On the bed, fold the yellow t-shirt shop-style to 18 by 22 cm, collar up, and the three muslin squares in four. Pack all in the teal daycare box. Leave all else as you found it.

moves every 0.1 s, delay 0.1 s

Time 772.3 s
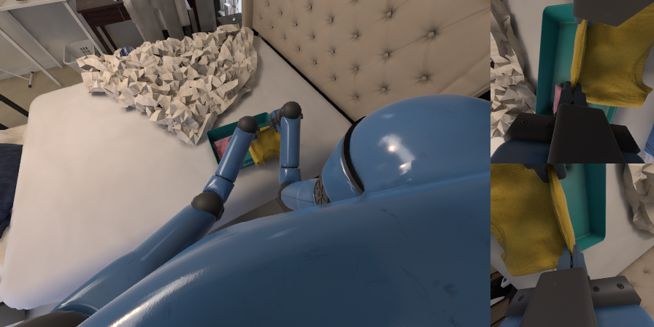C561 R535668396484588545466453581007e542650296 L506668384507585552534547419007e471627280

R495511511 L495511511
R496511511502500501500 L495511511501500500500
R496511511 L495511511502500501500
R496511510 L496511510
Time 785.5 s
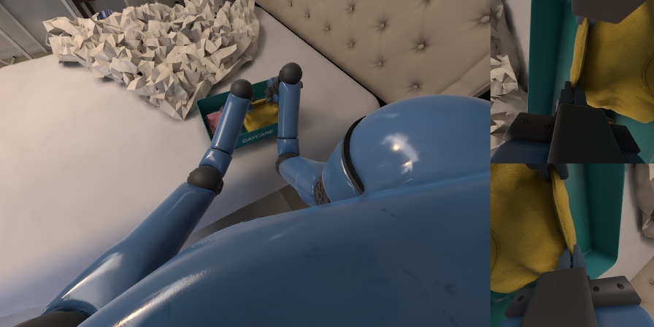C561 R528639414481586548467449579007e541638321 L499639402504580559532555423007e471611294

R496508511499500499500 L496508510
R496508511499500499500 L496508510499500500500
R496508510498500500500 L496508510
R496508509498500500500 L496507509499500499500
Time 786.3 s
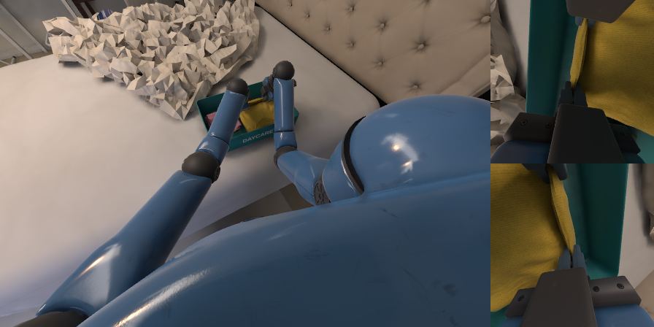C561 R525645422482588544467452581007e539634326 L496644410505582558533553422007e470602300

R500501500
hold
hold
R500502499 L501502500
R500503499500499499511 L501503499499500500511
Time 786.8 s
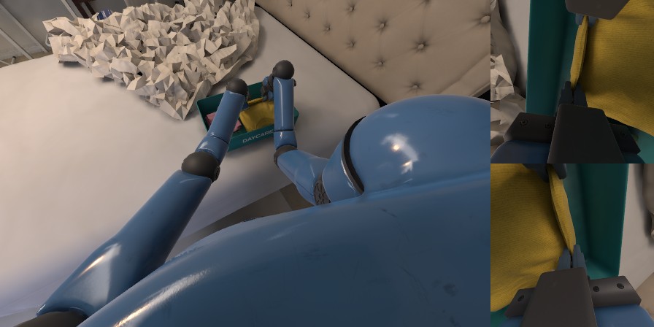C561 R525645422482588543467453582007e539633327 L496645410505582558533553422007e470601300

R500502500 L500502500
R499500502 L499500502
hold
R500500501500501500504 L500501501500500500505
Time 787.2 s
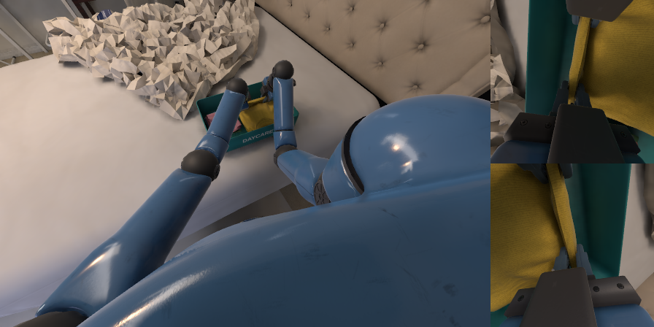C561 R524645422482588543466453581018e539633327 L496645410505582557533552421018e470600300

R499501501 L499501501501500501500
R498500502501500501500 L499499503502500501500
R498500503 L499500504502501501500
R499500503 L498500504502500501500
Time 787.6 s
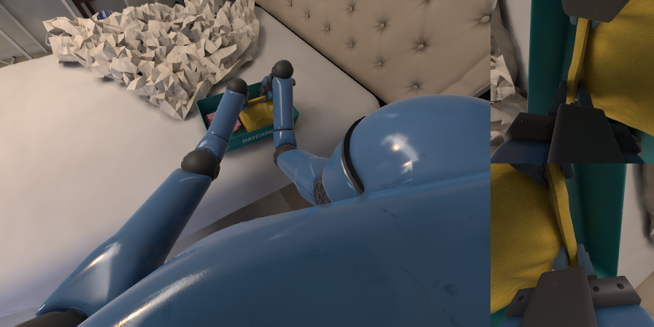C561 R524645423482588544466453581022e539633327 L496644411505581558532554422022e470600300

R498499504501500500500 L497499504502500501500
R497498505 L498497505502500501500
R498495504 L498495505502500501500
R499492503 L498492503
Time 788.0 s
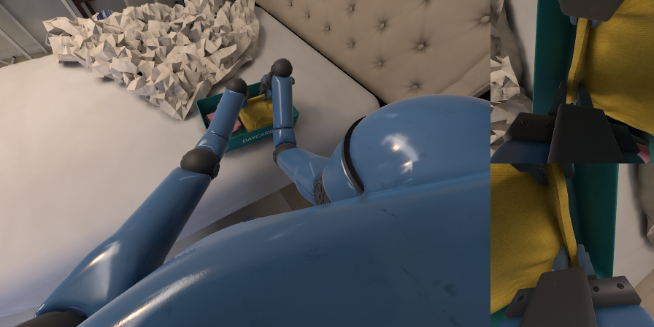C561 R523644425482588544466452581022e538632328 L495643413504580561531557424022e470599301

R499487501 L499488501501500500500
R500483499500500500503 L501484500501500500503
R501481497 L502481497500500500500
R502481496 L502480496499500500500
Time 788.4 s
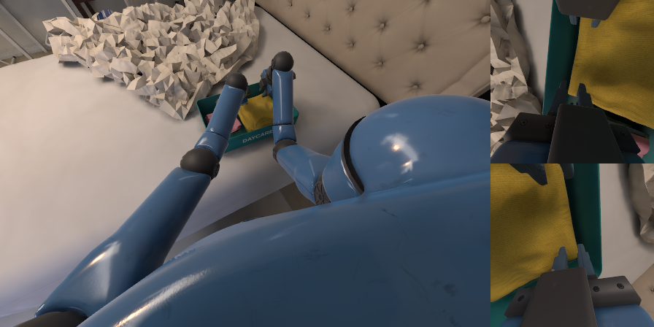C561 R523638425482588545466452581022e538630331 L495637413503579562531558424022e470599301

R502488497 L502488497
L501497499500500500503
hold
hold
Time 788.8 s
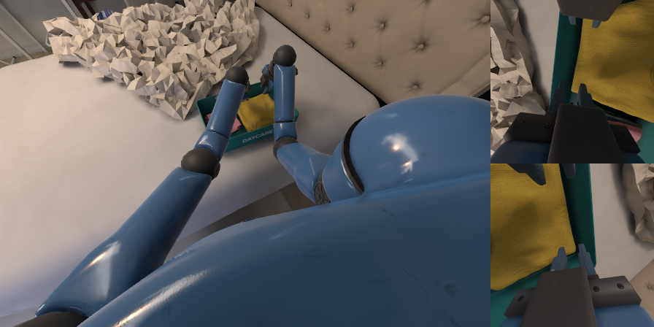C561 R523633424482588545467452581025e538628332 L495633412503579561531557424025e470599301

hold
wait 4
R500500500 L500500500
R500498500 L500498500
R500493500e500492502 L500493500e500491501
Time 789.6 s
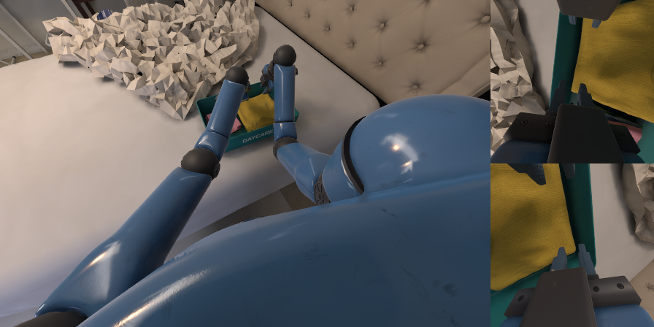C561 R523633424482588544466452581025e538628332 L495632412503579561531557424025e470599301

R500488500e500486502 L500488500e500485501
R500483499e500481501 L500483500e500480501
R500480499e500478502 L500480499e500478501
R500475500e500475504 L500476500e500476501
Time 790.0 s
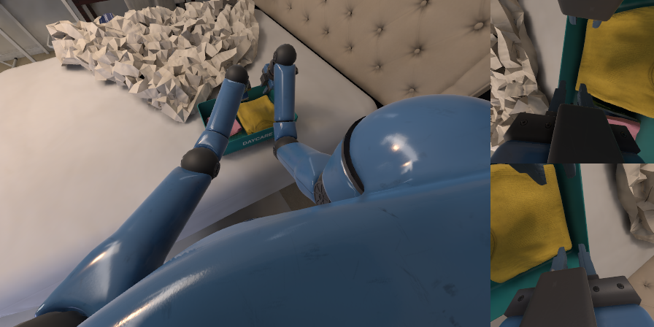C561 R523632424482588545466452581025e538629332 L495632412503579561531557424025e470600301

R500476500e500476504 L500477500e500476501
R500478500e500477503 L500478500e500477501
R500480500e500478502 L500480499e500478501
R500480500e500478502 L500481499e500478501
